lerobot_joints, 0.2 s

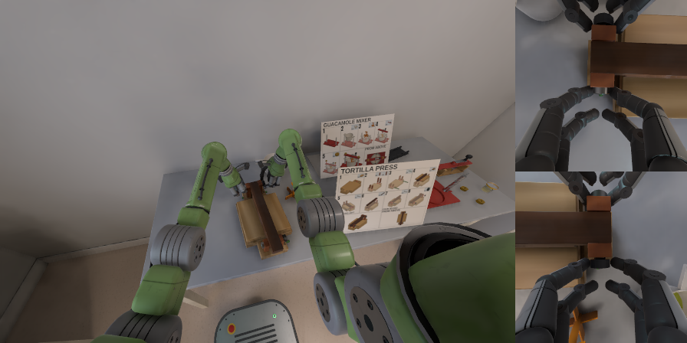R joints 6 12 72 15 60 -121 33, 603 -173 94, 4 31 -95, 99 9 7, 28, tips 18 -22 148, 18 21 147, -18 14 145, -18 -12 144. L joints -18 16 62 23 54 -114 63, 591 -45 92, 3 -31 -95, -100 -9 0, 19, tips 18 17 147, 18 -18 147, -18 -10 144, -18 9 144. Torso joints 734. Base. Camera 114 -18 730, 66 -15 -74, -22 -98 0
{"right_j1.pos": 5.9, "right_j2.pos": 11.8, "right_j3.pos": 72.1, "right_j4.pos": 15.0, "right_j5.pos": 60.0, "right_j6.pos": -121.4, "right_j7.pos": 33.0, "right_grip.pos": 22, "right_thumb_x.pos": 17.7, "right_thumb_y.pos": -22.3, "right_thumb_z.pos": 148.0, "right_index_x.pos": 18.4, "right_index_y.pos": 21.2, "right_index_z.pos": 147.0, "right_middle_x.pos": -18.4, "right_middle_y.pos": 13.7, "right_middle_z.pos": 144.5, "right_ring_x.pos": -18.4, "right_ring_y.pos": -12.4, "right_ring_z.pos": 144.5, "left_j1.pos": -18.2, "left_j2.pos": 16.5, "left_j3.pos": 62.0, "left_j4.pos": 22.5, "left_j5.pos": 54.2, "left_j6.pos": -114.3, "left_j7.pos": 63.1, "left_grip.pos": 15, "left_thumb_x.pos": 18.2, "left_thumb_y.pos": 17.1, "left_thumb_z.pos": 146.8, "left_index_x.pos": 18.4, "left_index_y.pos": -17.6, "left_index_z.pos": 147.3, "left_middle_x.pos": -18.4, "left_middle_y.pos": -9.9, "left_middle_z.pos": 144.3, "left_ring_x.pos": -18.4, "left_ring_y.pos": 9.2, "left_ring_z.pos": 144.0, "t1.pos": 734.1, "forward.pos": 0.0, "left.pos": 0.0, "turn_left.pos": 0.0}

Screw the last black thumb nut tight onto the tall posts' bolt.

{"right_j1.pos": 8.0, "right_j2.pos": -12.4, "right_j3.pos": 80.2, "right_j4.pos": 36.3, "right_j5.pos": 55.4, "right_j6.pos": -104.1, "right_j7.pos": 18.2, "right_grip.pos": 30, "right_thumb_x.pos": 17.7, "right_thumb_y.pos": -25.7, "right_thumb_z.pos": 147.0, "right_index_x.pos": 18.4, "right_index_y.pos": 26.2, "right_index_z.pos": 146.0, "right_middle_x.pos": -18.4, "right_middle_y.pos": 22.7, "right_middle_z.pos": 146.0, "right_ring_x.pos": -18.4, "right_ring_y.pos": -22.9, "right_ring_z.pos": 146.0, "left_j1.pos": -18.2, "left_j2.pos": 16.2, "left_j3.pos": 62.2, "left_j4.pos": 22.7, "left_j5.pos": 54.2, "left_j6.pos": -114.4, "left_j7.pos": 63.1, "left_grip.pos": 3, "left_thumb_x.pos": 18.2, "left_thumb_y.pos": 9.5, "left_thumb_z.pos": 144.4, "left_index_x.pos": 17.4, "left_index_y.pos": -4.7, "left_index_z.pos": 142.4, "left_middle_x.pos": -18.4, "left_middle_y.pos": -7.9, "left_middle_z.pos": 143.3, "left_ring_x.pos": -18.4, "left_ring_y.pos": 7.2, "left_ring_z.pos": 143.0, "t1.pos": 734.0, "forward.pos": 0.0, "left.pos": 0.0, "turn_left.pos": 0.0}
